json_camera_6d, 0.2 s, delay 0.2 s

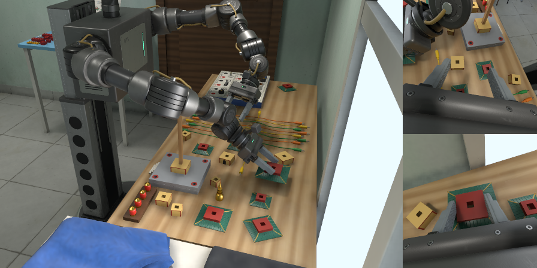R 240 106 1199, 77 64 3, -35 47 -81, 54. L 115 -72 1311, -49 86 -15, -76 -33 55, 72. Base. Camera 762, 1 -86 -51
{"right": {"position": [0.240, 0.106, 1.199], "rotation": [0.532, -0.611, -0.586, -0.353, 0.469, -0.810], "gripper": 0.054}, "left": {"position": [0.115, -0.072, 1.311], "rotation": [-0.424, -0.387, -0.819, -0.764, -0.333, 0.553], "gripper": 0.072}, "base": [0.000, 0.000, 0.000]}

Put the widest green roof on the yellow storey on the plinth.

{"right": {"position": [0.207, 0.041, 1.162], "rotation": [0.555, -0.677, -0.483, -0.134, 0.501, -0.855], "gripper": 0.044}, "left": {"position": [0.115, -0.072, 1.311], "rotation": [-0.425, -0.387, -0.819, -0.764, -0.333, 0.553], "gripper": 0.072}, "base": [0.000, 0.000, -0.001]}
